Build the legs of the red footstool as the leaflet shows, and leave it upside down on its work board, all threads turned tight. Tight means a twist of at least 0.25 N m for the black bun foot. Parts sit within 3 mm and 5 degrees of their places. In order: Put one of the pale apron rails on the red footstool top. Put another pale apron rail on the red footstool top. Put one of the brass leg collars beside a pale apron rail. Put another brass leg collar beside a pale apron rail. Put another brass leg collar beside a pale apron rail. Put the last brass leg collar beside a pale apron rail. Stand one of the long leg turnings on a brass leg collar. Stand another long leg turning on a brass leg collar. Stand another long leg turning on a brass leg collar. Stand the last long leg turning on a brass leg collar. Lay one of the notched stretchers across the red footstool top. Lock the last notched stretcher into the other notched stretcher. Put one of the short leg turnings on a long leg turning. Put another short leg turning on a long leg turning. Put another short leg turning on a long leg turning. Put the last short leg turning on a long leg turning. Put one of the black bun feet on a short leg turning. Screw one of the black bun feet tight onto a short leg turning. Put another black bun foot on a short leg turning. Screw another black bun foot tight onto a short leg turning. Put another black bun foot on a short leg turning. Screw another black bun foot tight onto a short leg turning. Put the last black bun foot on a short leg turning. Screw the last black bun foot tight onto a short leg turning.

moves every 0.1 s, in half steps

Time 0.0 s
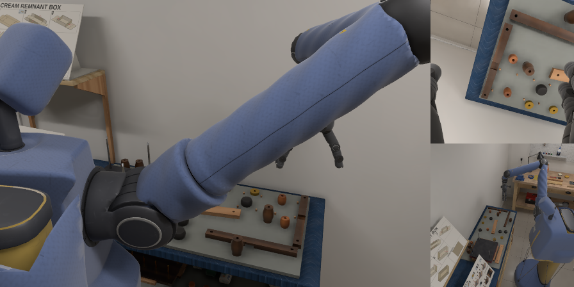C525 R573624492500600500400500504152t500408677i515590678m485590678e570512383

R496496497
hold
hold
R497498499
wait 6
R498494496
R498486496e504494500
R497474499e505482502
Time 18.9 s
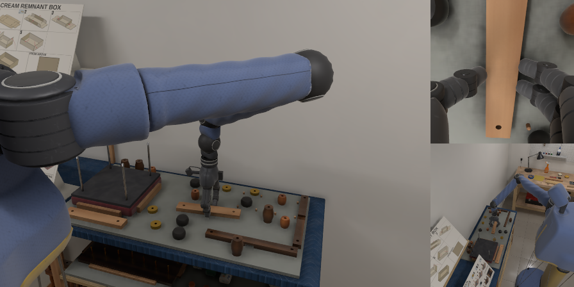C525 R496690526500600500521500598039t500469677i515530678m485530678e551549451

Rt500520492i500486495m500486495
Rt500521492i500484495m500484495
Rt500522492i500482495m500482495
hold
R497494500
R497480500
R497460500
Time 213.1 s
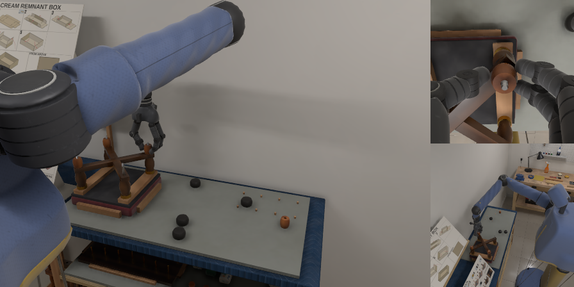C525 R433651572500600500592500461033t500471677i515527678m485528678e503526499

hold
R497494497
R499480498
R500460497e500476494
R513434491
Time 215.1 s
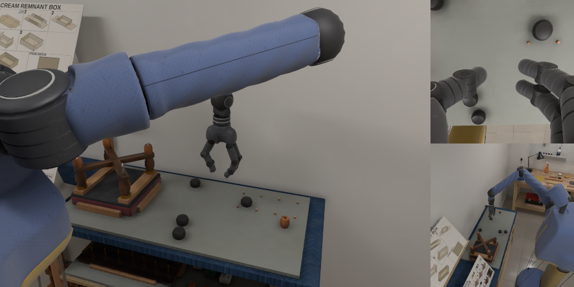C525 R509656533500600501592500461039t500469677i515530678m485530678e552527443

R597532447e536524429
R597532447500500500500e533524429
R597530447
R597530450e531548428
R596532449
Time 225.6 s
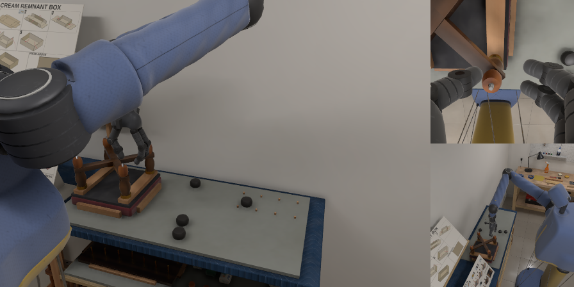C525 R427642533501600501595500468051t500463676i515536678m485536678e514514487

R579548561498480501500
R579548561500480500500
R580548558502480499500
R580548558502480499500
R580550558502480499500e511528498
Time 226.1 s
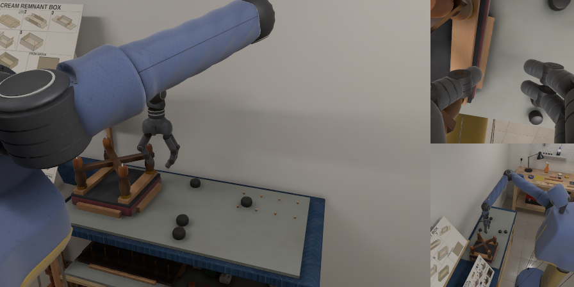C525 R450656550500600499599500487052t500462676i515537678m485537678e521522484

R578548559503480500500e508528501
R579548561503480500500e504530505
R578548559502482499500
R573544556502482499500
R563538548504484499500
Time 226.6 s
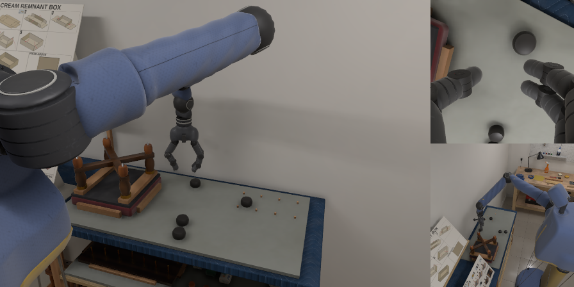C525 R473669567499600499600501506052t500462676i515537678m485537678e521529486

R546528534504488499500
R530516522502492499500
R511504509
R498500501
hold
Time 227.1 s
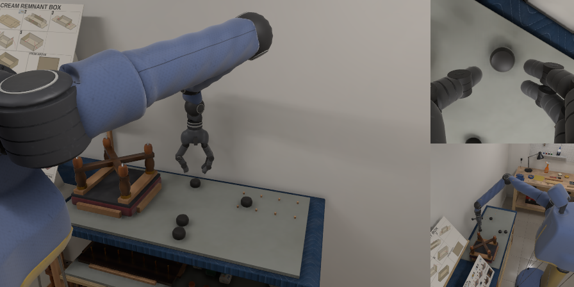C525 R480674572500600500599500512052t500462676i515537678m485537678e520532487

hold
R497510500
R496526501
R493540501
R496548501
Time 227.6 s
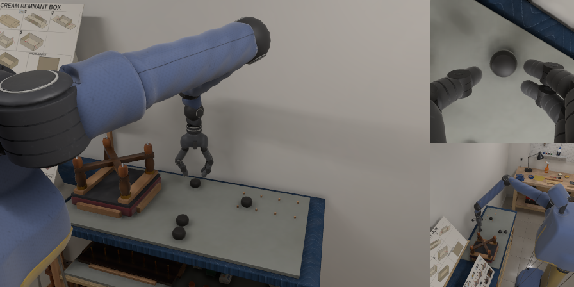C525 R480680573500600500599500512052t500462676i515537678m485537678e519536489

R497546500
R497540497t500503500i500496500m500496500
R497526497503500500500t500511500i500489500m500488500
R496516498t500511500i500488500
R497504500t500503500i500498500m500498500
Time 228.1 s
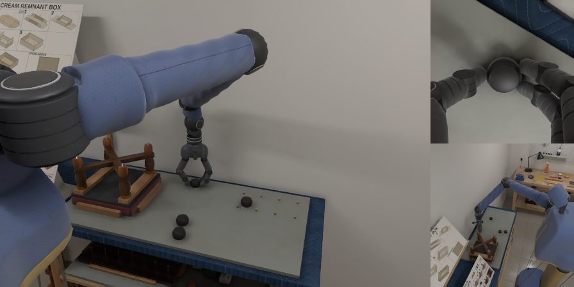C525 R480690573500600501599500512038t500469677i515530678m485530678e518542490

Rt500506498i500497498m500496498
R496500498t500511496i500493497m500492497
Rt500512496i500491497m500491497
Rt500512497i500490498m500489498
hold
R499494498
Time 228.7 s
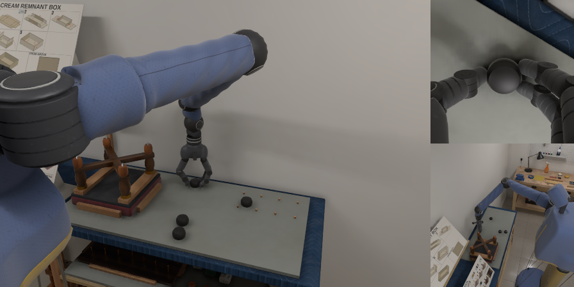C525 R480691573500600501599500512037t500470676i515529677m485530678e518543490

R499478498
R497456500
R494426500
R490402498e501442492
R482386500
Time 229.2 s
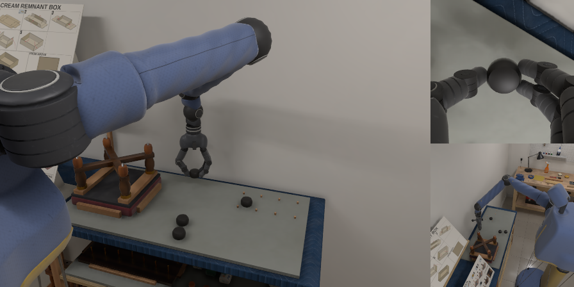C525 R479676573500600501599500512037t500470676i515529677m485529678e520533487

R470382502
R454386502499498498500
R439394503
R420408506497498500500
R405424506497498500500
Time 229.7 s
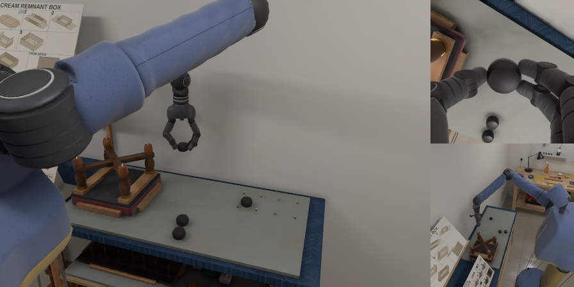C525 R465647574500600501599500513037t500470676i515529677m485529678e515515487

R392442507500496500500e444470533
R385458505500496500500
R381472506
R381484506500498500500
R379494507500496500500
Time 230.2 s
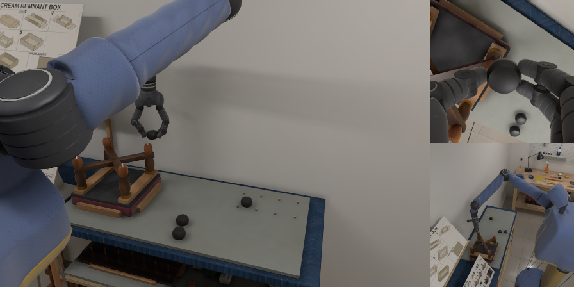C525 R434637576500600501599499516037t500470676i515529677m485529678e498510497

R379498507500496500500
R378500506500496500500
R378500506e415508542
R385502505501496502500
R398500504
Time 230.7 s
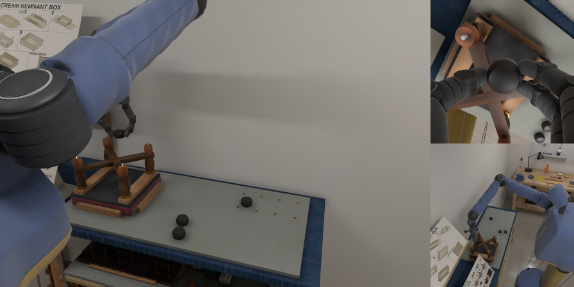C525 R401637578501600501598499519037t500470676i515529677m485529678e476511509

R425500502500498500500
R452500502
R476498500
hold
hold
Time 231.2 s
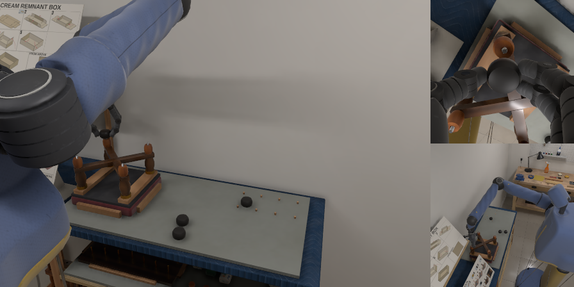C525 R389638579501600501598499520037t500470676i515529677m485529678e467512512

hold
R496498498
R494498502
R495498507
R495500510
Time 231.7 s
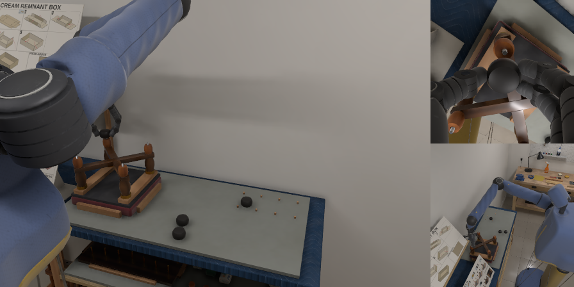C525 R389638580500600501598499520037t500470676i515529677m485529678e466513512

R495500510
R495498510
R495498510
R495500510
R495500510
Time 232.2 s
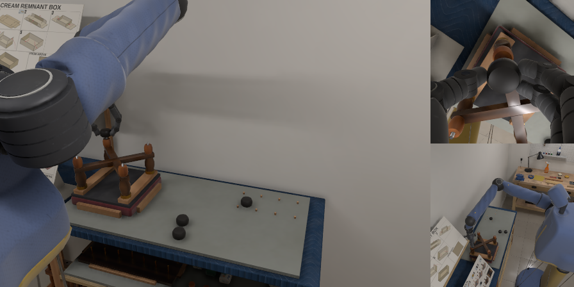C525 R389638583500600501598500520037t500470676i515529677m485529678e464513513

R495498507
R497498508
R497500508500500500500
R495504507
R495506504
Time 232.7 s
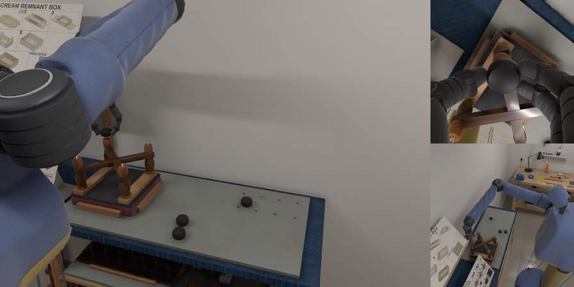C525 R388639585500600501598500520037t500470676i515529677m485529678e462514514

R497508500
R496508498
R496508498
R499496498
hold
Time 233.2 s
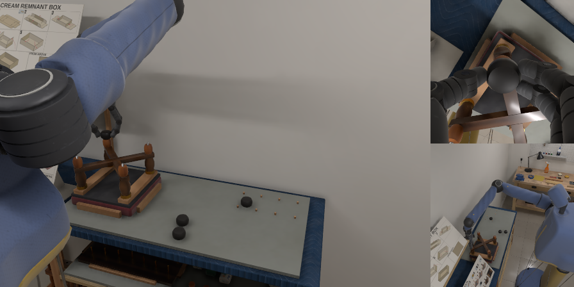C525 R388641586500600500598500520037t500469676i515529678m485529678e462516514

Rt500514496i500492498m500490497
hold
hold
hold
R496498498
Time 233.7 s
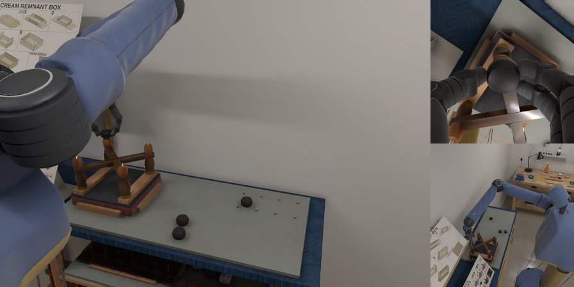C525 R388640586500600501598500520037t500470677i515528678m485529678e462515514

hold
R496494498
R497494500
R497498500
R497502500
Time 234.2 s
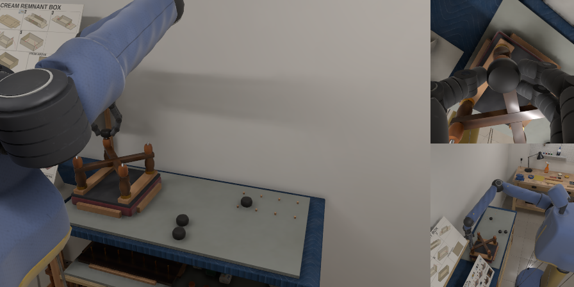C525 R388639586500600501598500520037t500470677i515529678m485529678e461515514

R496504498
R496506498
R497508500
hold
R497496500
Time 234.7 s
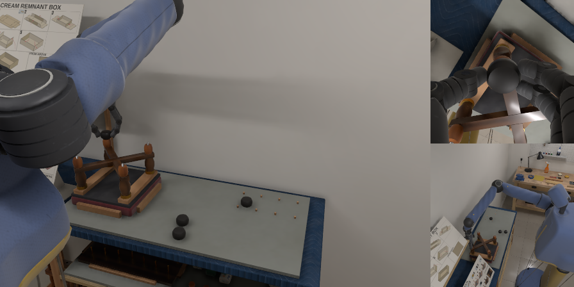C525 R388641586500600501598500520037t500470676i515528678m485529678e461516515

hold
hold
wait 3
R496498501501542502500
R496498501501586502500t500515495i500491498m500489497
R498496501501600502500m500488497
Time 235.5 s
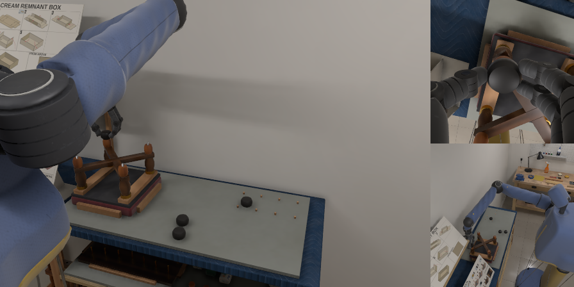C525 R388641586500600501598500479036t500470676i515529678m485530678e463520515

R498498501500602500500
R496498501500600500500
R496498501501598502500
R497496500503598500500
R496496498503596500500e504534505
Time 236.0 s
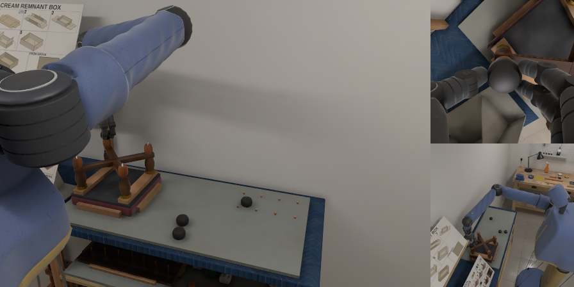C525 R388641586500600501541501409036t500471676i515529678m485530678e467530516

R494496500501596502500
R494496500501598502500
R494496500503598500500
R493496498503596500500e500524503
R493496498503594500500
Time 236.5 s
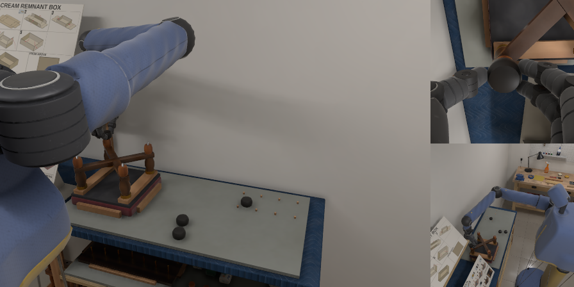C525 R389641586501600501453501412036t500470676i515529678m485530678e468538516

R493496498503590500500e494502502
R493496501501586502500e491492502
R493496501503584500500
R493496501502584499500e496502501
R493496501500590500500e491494502
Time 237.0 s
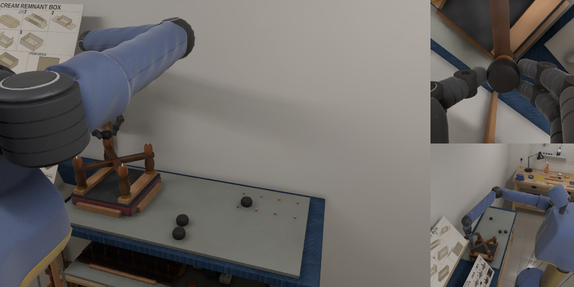C525 R389641586501600500403501474036t500469676i515528678m485528678e468538517

R493496501503594500500
R493496501503592500500e496496501
R494496502502590499500e493492501
R493496501502586499500
R493496501501584502500e498508501
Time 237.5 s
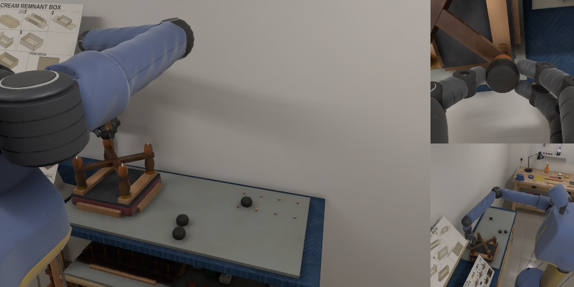C525 R389641586501600500417501556036t500468676i515527677m485527677e468539517

R496496501501586502500e497490500
R496496501502590499500i500494499m500492498
R494496500502592499500t500515496i500495499m500493498e497518503
R494496500501566502500t500506498i500498499m500497499
R496496501501530502500t500499500i500501500m500501500e496494501
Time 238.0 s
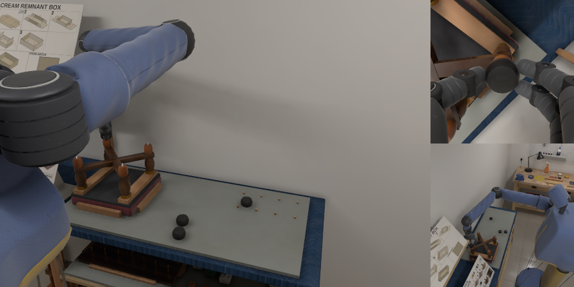C525 R389641586500600500474500596038t500467676i515527677m485528678e469540517

R497498500500506500500t500498500i500502500m500502500
R497502497500494500500t500498500i500503500m500503500
R499502498500464500500t500497500i500504500m500504500
R502498499500426500500t500496500i500506500m500506500
R500496500500408500500t500498500i500505500e492472499
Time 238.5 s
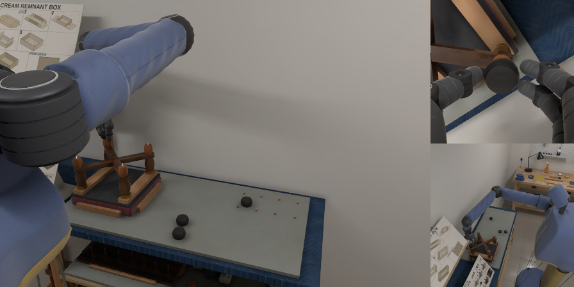C525 R389642586500600500448500585047t500463677i515532678m485533678e468536516

R499496498499404498500i500504500
R497498497499402498500
R499498498500402500500e490470498
R497498500500402500500
R497496500500402500500
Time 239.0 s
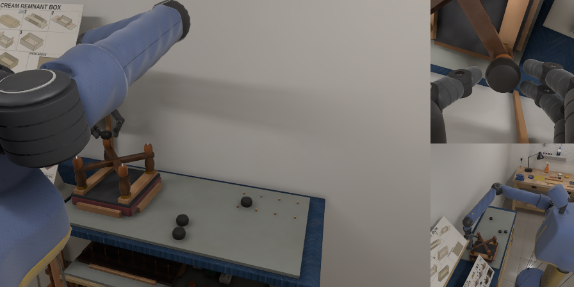C525 R389642586501600501400501498051t500462677i515536678m485536678e466526516

R497498500500404500500e483470499
R497496500500404500500
R497496497500402500500
R499496498500400500500e479464497
R497498500499398498500
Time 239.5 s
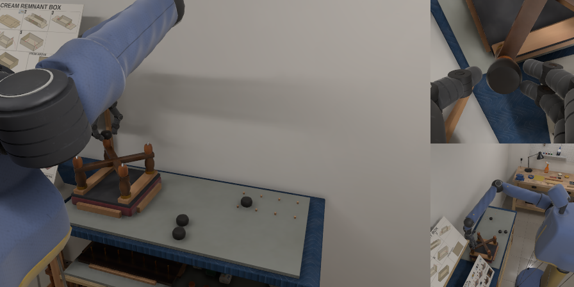C525 R389642586501600501443501418051t500462677i515536678m485536678e462516514

R497498500500398500500
R496498498500400500500
R499496498500398500500e471460494
R496496498500398500500
R496496498500398500500
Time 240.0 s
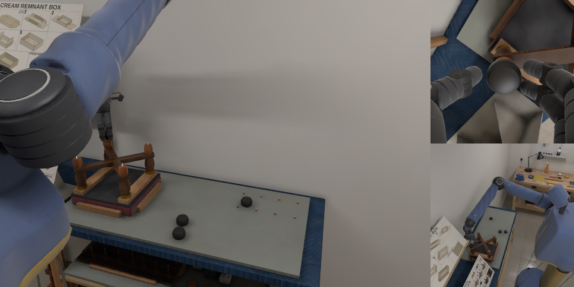C525 R388642586500600501537501407051t500462677i515536678m485536678e454504512

R497498497500398500500
R497498497500398500500
R497498497499398498500e455466494
R499496498499398498500
R496496498500406500500t500507500i500494500m500494500
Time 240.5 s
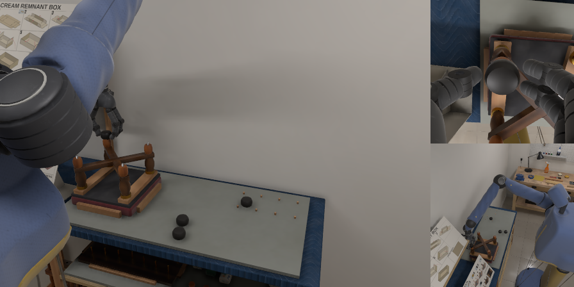C525 R388642586500600501598500479051t500463677i515536678m485535678e444493510

R499498498500426500500t500505500i500497500m500497500e493502501
R497498497500450500500t500505499i500496500m500496500e515522508
R499498498498476501500t500501500i500496500m500496500e518524508
Rm500496500
R499498498500500500500i500496500m500496500
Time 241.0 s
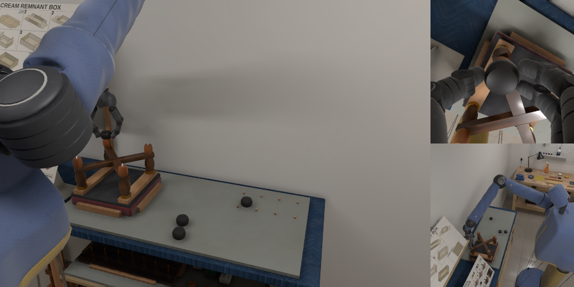C525 R388642586499600500599501511041t500466677i515529678m485529678e445494510

Ri500496501m500501501
R497498497t500501500i500496501m500501500
Rt500506498i500498499m500495498
Rt500512497i500494498m500491498
Rt500511497m500493498
R500498497t500511497i500493498m500492498
hold
Rt500513496i500493497m500491498
Rt500514496i500491497m500490498
Rt500516495i500490497m500489497
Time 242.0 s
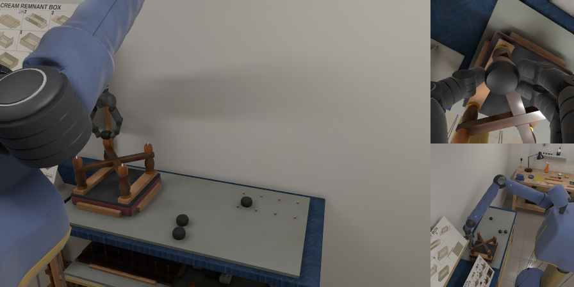C525 R388642586499600500599500510037t500468676i515526677m485528678e445494510

R500498497500502500500e505516506
R499498498500536500500e536548514
R499498498502580499500
R500498497500600500500
R499498498499604498500
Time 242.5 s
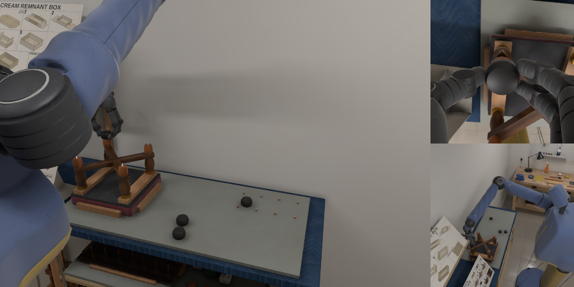C525 R388642586499600500592501462036t500468676i515526677m485528678e454503512

R497498500499604498500
R497498500500602500500
R497498500502596499500
R497498500499588498500
R497498500499586498500e501526507
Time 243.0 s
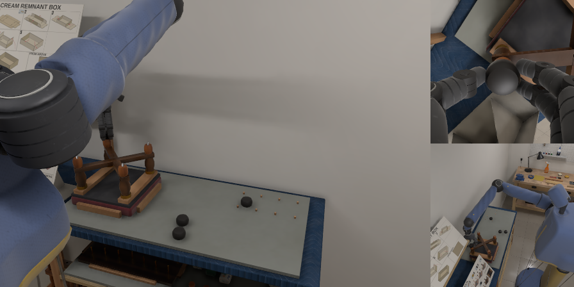C525 R389642586499600500524500403036t500469676i515527678m485529678e461516514

R497498500500592500500
R497496500502598499500e512534505
R497496500500598500500t500513496i500489496
R497498500500596500500
R497496500499598498500
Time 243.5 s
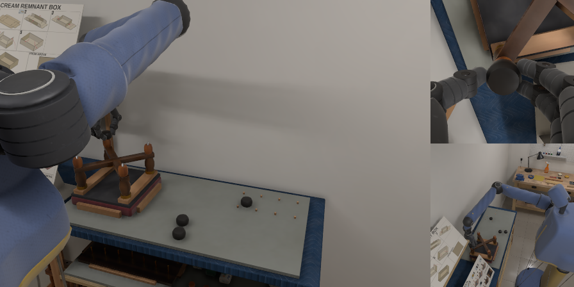C525 R389642586499600500437499422036t500470676i515528678m485530678e466525515

R496496501499598498500e502536506
R496496501502598499500
R496496501502596499500
R496496501500598500500e505534503
R496496501500598500500
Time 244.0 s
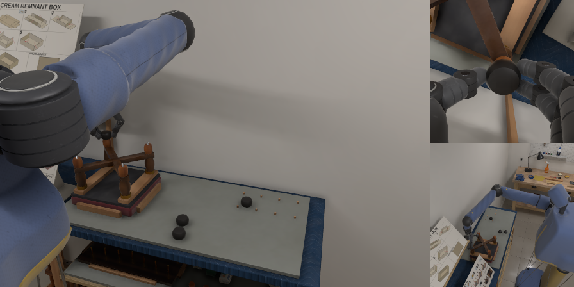C525 R389642585499600500400499505036t500470676i515527677m485529678e469534516

R496496501500596500500
R497496503500594500500
R498496501500594500500e501522502
R497496500500592500500
R497496500500588500500e494506502
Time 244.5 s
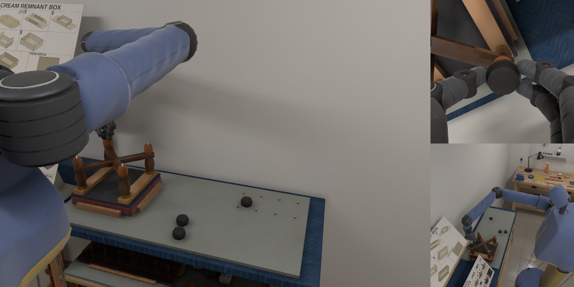C525 R389642585498600500443499582036t500469676i515527677m485529678e471542516

R498496501500572500500t500508498i500493498m500492498
R497496500502540499500t500501500i500499500m500499500e496496501
R500496500502514499500t500499500i500501500m500501500
R500496497500500500500t500498500i500503500m500503500
R502498496500480500500t500497500i500503500m500504500e497488500
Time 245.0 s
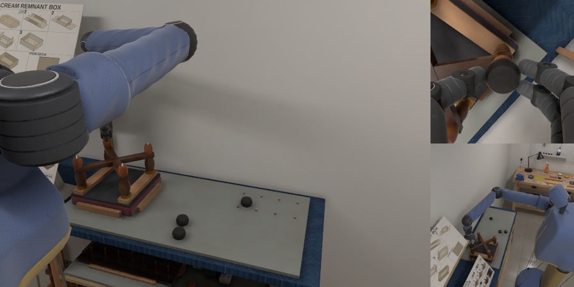C525 R389642585499600500475499597041t500467676i515530678m485530678e471541516

R500498497500442500500t500496500i500505500m500505500
R497498497500414500500i500505500
R496496498500404500500i500504500
R497496500500402500500i500502500e487472501
R497498500500402500500t500499500m500501500
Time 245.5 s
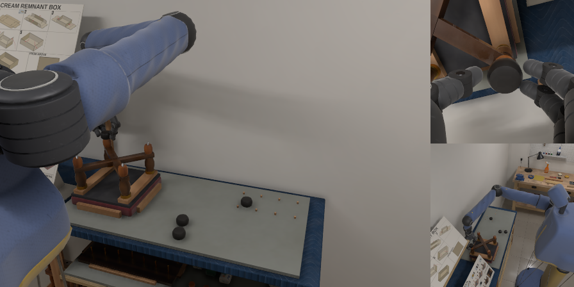C525 R389642585499600500415499552050t500463676i515536678m485535678e469533516

R497498500500404500500
R497498500501404502500e486468499
R499496498501402502500
R499496498502402499500
R497498500502404499500
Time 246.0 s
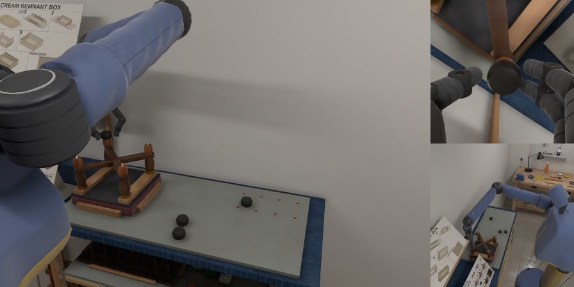C525 R390642586499600500408499462051t500463676i515536678m485536678e466523515

R494498500500404500500e477468498
R496498498500404500500
R499496498500400500500
R499496498500400500500e473462497
R496496498500400500500
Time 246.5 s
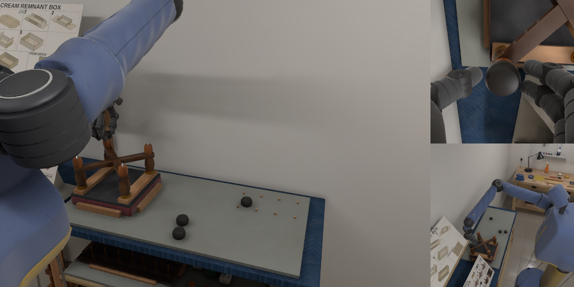C525 R389642586500600499477499403051t500463676i515536678m485536678e460513514

R496496498501398502500
R499498498501398502500e471462494
R497498497500398500500
R496496498500398500500
R496496498500398500500
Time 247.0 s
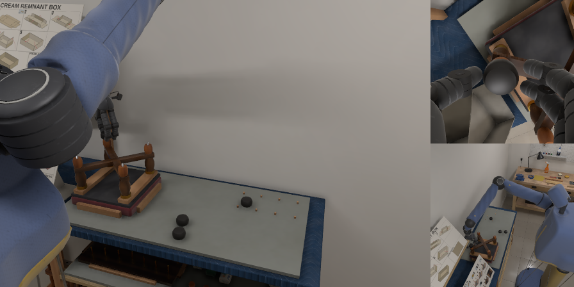C525 R389642586500600500569500427051t500462676i515536678m485536678e451501512

R497498497501398502500
R500498497501400502500t500501500i500499500m500498500
R500498497500414500500t500509500i500490500m500490500e473482497
R497496500500434500500t500502500i500499500m500499500e497506503
R497498497500460500500t500506499i500497499m500497499e517522507
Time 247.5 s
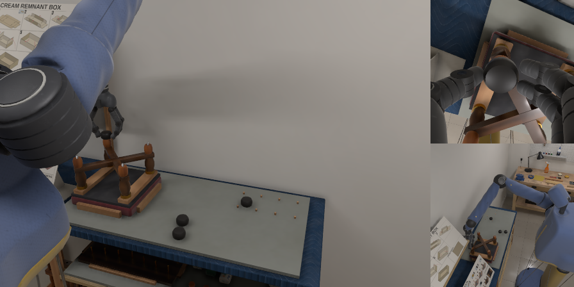C525 R388642586500600500600500504043t500466677i515531678m485531678e445494510

Rt500510497i500495498m500495498e518524508
R499496498500498500500t500513496i500491498m500491498
Rm500493498
Rt500516496i500491499m500492499
hold
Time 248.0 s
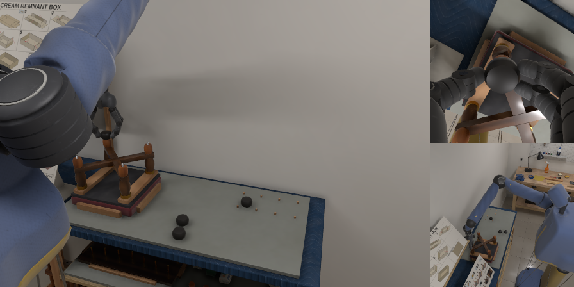C525 R388642585500600500599500511037t500468676i515528677m485527677e447496510

R502496499i500491498m500492498
R500498500500532500500e530542511
R500498500500574500500
R502498499500598500500
R500498500502604499500
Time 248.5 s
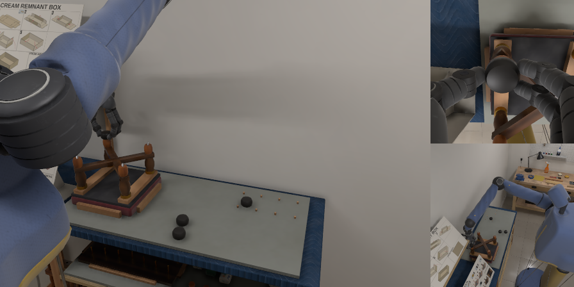C525 R388642586499600500590501457037t500468676i515528677m485527677e455504512

R500498500502604499500
R500496500499604498500
R503498500499600498500
R503498500500592500500e512536508
R502496499502588499500e511524504
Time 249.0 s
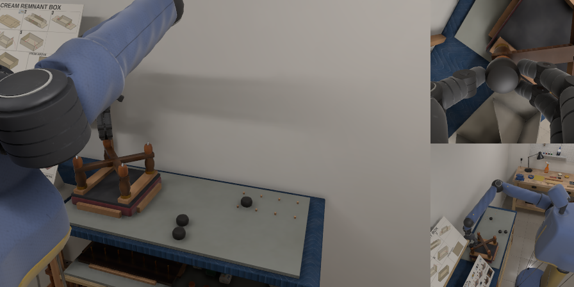C525 R388642586499600500520500402037t500469676i515528677m485527677e462516514

R503496497500592497500
R503496497499598498500
R503496497500602500500e515540505
R503496497500602500500
R502498496499600498500
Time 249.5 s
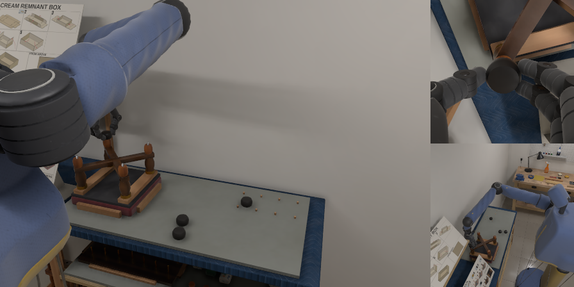C525 R389642586499600500433499425037t500469676i515529677m485528677e466525515

R502498496500600497500
R500496494500600497500e510536502
R500496494500600500500
R500496494500600500500e505534503
R500496494499600498500
